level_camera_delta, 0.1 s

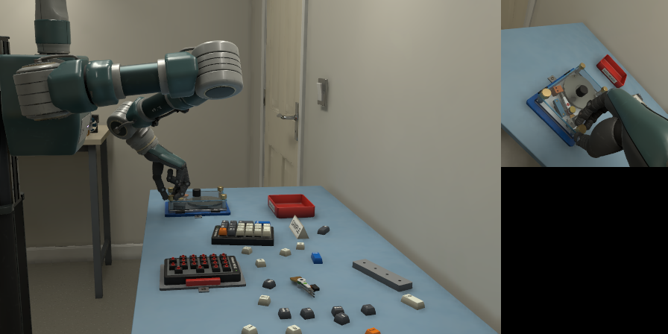R -200 342 1336, 1 100 0, 93 -1 36, 9, tips 15 35 124, 24 57 125, 5 60 126, -10 43 56, -22 42 51. Base. Camera 1246, 0 20 98, 100 -1 0

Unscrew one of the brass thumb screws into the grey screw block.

R501500500500514501503t500498500i499502500m500502500r500500500l500500500 B500500500
